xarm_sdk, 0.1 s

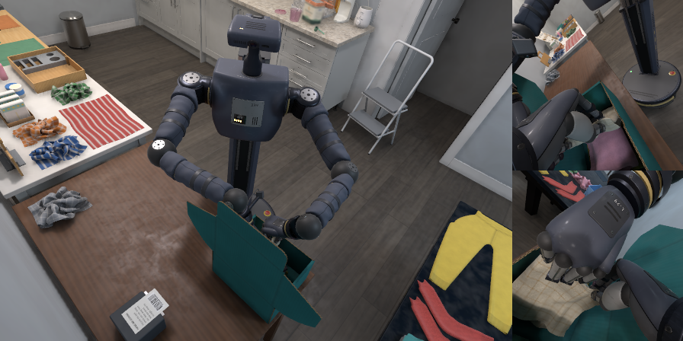R 628 84 158, 8 -6 -99, 61 80 0, 0, tips 14 42 123, 22 52 126, 3 53 125, -13 47 122, -27 49 109. L 545 148 159, -1 1 -100, 61 79 0, 0, tips 13 -35 125, 22 -48 125, 2 -49 126, -13 -48 123, -28 -49 109. Base. Camera 1126 25 1057, -70 3 -71, -7 99 11
right.set_servo_cartesian([627.9, 84.1, 157.6, -179.9, 5.9, 142.7])
right.set_gripper_position(0)
right.move_thumb(13.9, 41.8, 123.5)
right.move_index(22.4, 52.4, 126.3)
right.move_middle(3.5, 53.2, 124.8)
right.move_ring(-12.7, 47.2, 121.8)
right.move_little(-27.2, 48.8, 109.3)
left.set_servo_cartesian([545.1, 147.6, 158.9, 179.8, -0.9, 142.3])
left.set_gripper_position(0)
left.move_thumb(13.5, -34.9, 124.7)
left.move_index(21.7, -48.5, 125.1)
left.move_middle(1.7, -49.5, 125.7)
left.move_ring(-13.1, -48.5, 122.6)
left.move_little(-28.0, -49.0, 108.7)
base.move(0.0, 0.0, 0.0)

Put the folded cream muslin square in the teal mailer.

right.set_servo_cartesian([636.5, 93.7, 146.4, -180.0, 5.8, 142.7])
right.move_thumb(20.4, 78.8, 101.6)
right.move_index(18.2, 27.6, 113.8)
right.move_middle(5.0, 43.5, 119.5)
right.move_ring(-12.7, 47.8, 121.5)
left.set_servo_cartesian([554.1, 158.2, 147.7, 179.4, -1.4, 142.3])
left.move_thumb(20.5, -78.4, 101.5)
left.move_index(17.6, -25.9, 112.6)
left.move_middle(5.5, -36.7, 118.6)
left.move_ring(-12.8, -47.2, 122.1)
